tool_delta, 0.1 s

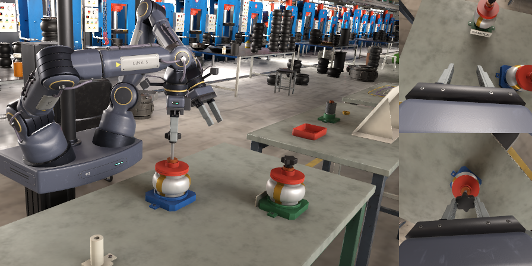R -55 346 1121, 0 100 0, -9 0 100, 42. L 73 354 1340, 52 80 -31, -51 0 -86, 55. Base. Camera 554, 2 29 96, 100 -6 0

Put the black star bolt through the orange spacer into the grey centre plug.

R500500528499500490488 L500500500 B500500500
